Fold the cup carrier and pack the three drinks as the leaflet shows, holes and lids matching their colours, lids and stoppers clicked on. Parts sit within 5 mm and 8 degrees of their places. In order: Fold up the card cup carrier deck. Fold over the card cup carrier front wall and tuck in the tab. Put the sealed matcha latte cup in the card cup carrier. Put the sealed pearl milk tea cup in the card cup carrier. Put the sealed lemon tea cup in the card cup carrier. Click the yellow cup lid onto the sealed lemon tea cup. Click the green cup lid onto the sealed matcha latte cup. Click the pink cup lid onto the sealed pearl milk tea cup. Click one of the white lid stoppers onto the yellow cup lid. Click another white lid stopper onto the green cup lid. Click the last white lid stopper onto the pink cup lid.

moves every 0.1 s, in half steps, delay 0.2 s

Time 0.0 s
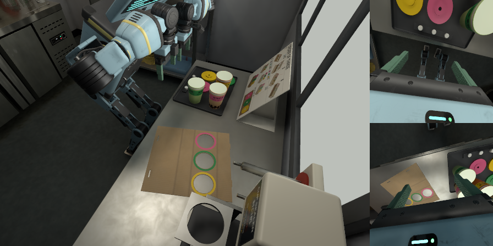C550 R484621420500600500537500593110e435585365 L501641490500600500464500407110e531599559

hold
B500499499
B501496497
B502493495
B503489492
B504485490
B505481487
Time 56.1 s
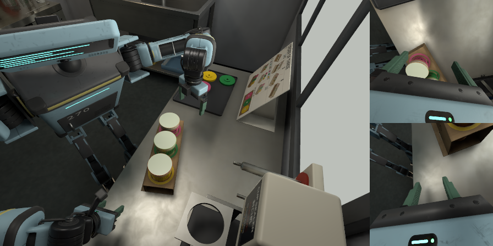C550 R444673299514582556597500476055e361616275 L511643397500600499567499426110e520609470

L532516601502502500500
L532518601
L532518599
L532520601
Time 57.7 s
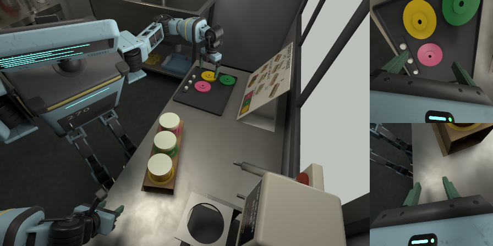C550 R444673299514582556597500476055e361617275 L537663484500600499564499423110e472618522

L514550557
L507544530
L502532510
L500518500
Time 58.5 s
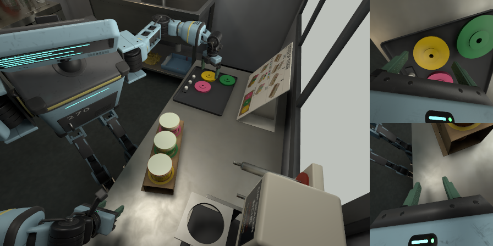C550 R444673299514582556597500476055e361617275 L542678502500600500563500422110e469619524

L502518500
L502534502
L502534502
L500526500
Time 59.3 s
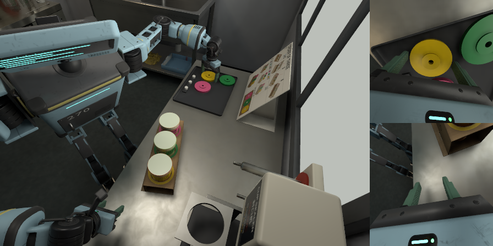C550 R444673299514582556597500476055e361617275 L542685502500600500563500422110e470620523

L500498500500500500460
L500500500500500500460
L500500500500500500490
L500498500500500500490
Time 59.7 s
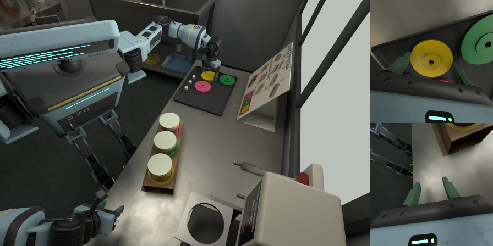C550 R444673299514582556597500476055e361617275 L542685502500600500563500422096e470620523

L500482498500500500490e496506502
L498462494
L491446474
L482438451500498500500
L475440429
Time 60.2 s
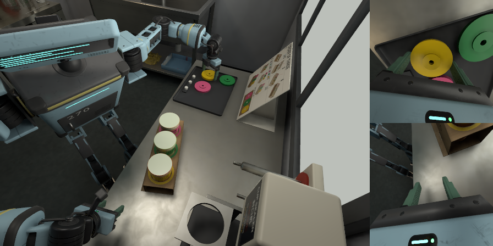C550 R444673299514582556597500476055e361616275 L542681502500600500563500422096e469620524

L470448413e510498496
L468456405500498502500e520504493
L468462403e528502489
L466468400e533500487
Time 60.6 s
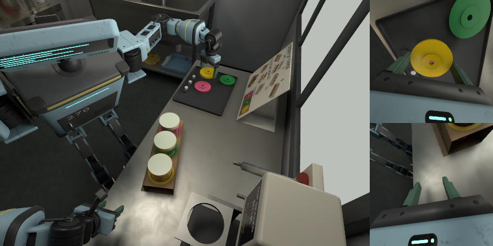C550 R444673299514582556597500476055e361617275 L537668487501600500563500423096e470618523

L464470398498498500500e541500482
L464472398e551498474
L464474396e559500468
L464476396498500502500e568504459
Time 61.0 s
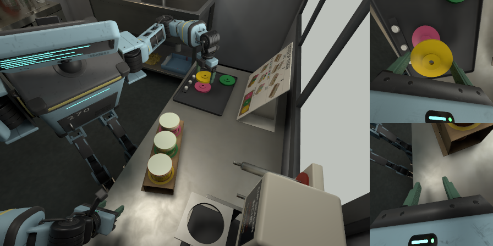C550 R444673299514582556597500476055e361617275 L529661466500600501565500424096e477618520

L464476398498498502500
L462478398
L462480398
L464482396500498500500
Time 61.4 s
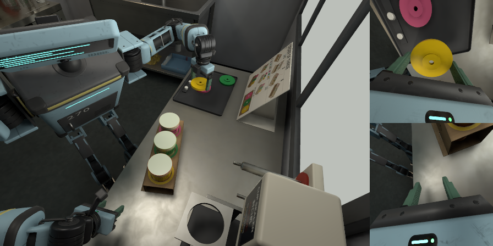C550 R444673299514582556597500476055e361617275 L522655444500600500565500424096e491618512

L462482396
L462482396
L462484398498498500500
L462486398e553494388
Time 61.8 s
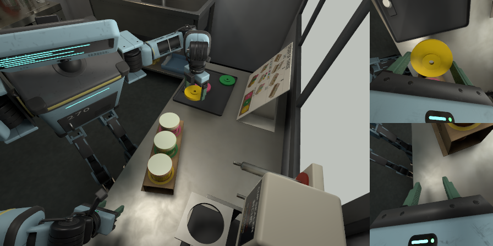C550 R444673299514582556597500476055e361617275 L514651421500600501566501425096e509619494

L462486398e543486386
L462486396e533486379
L462488396500498500500e525478387
L462490398e513462392
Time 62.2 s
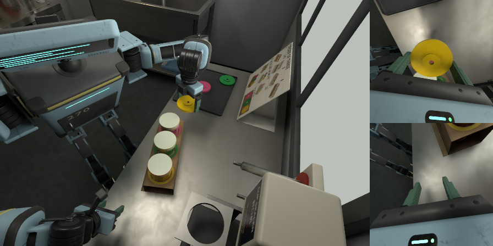C550 R444673299514582556597500476055e361617275 L507648402500600500567500426096e521618469

Re500498500 L464490398e502458398
L464490398498498498500e494466396
L462494398e488476397
L462494396e480468403
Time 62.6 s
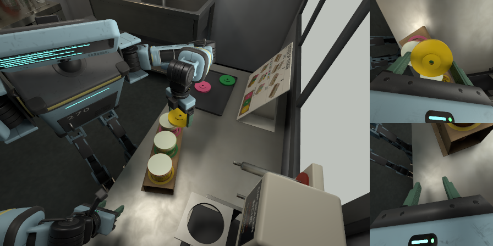C550 R444673299514582556597500476055e361616275 L498645379500600501567501426096e524611445

L464496396498498500500e472468405
L464498398
L464504400
L470514411
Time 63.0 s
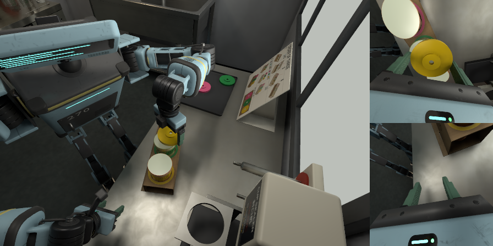C550 R444673299514582556597500476055e361616275 L489644354500600501569501427096e520605422

L475522427498498500500
L486526457
L497528486
L502518498
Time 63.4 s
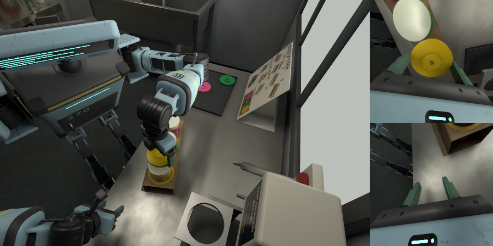C550 R444673299514582556597500476055e361616275 L482646334500600500569501428096e512605404

L502506500
hold
hold
L500512502
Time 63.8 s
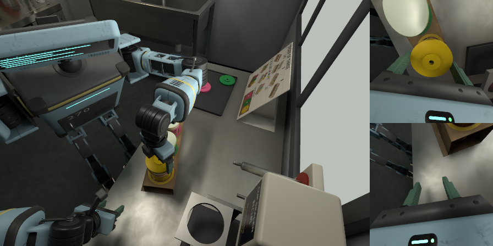C550 R444673299514582556597500476055e361616275 L482650332500600500570500428096e512607402

L498524504
L498526502
L500522500
L500520500
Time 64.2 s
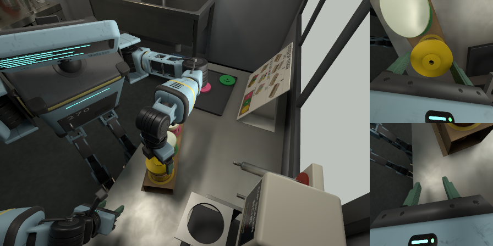C550 R444673299514582556597500476055e361616275 L482653333499600500570500428096e512608402

L500520500500502498500
L500520502
L500520502
L502522502
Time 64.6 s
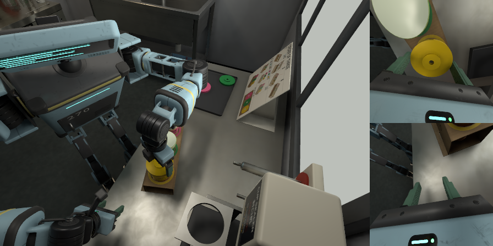C550 R444673299514582556597500476055e361616275 L482656333500600500569500428096e512610402

hold
hold
hold
L500510502502500500514
L500504502
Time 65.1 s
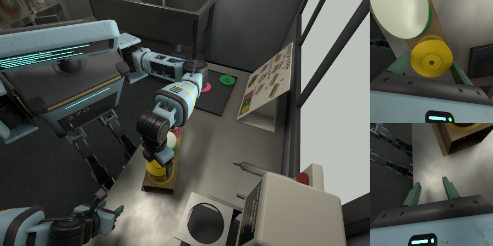C550 R444673299514582556597500476055e361616275 L482657332500600499569499428096e512611402

hold
L500492502
L502474502
L506458508e500472508
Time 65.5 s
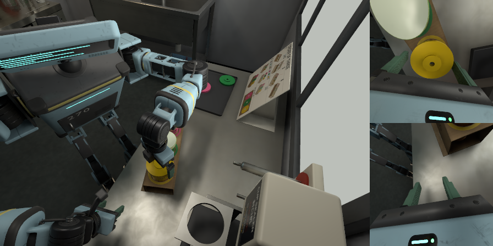C550 R444673299514582556597500476055e361617275 L482657333500600500569500428110e512611402

L519452535500502500500
L535454564500506500500
L547468582500506500500
L550480590500506500500
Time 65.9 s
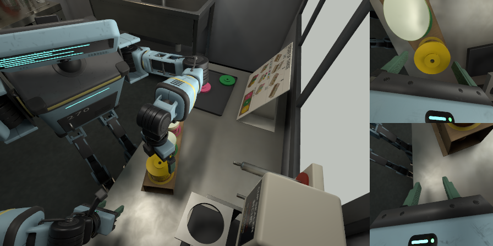C550 R444673299514582556597500476055e361616275 L483650336500600500569500427110e514606406

L552492594502506502500
L552496594502506502500
L552502596502506500500e520510605
L552504596500506500500e512510607
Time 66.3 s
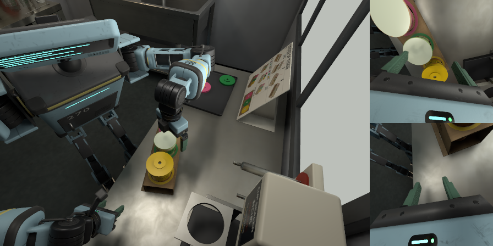C550 R444673299514582556597500476055e361616275 L494645355500600499565500424110e521606425

L552506596500506500500e505518608
L552508594502506500500e498518602
L552510594502508500500e490516600
L552512594502506500500
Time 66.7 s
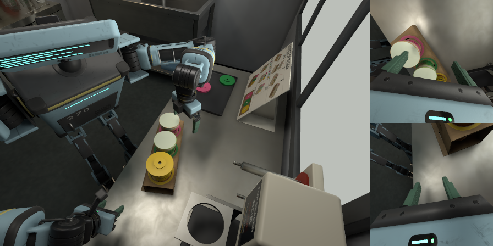C550 R444673299514582556597500476055e361616275 L504645374500600499562499421110e524610449

L552512596502506500500
L554514596502506500500
L554514594500506500500
L552516594500506500500
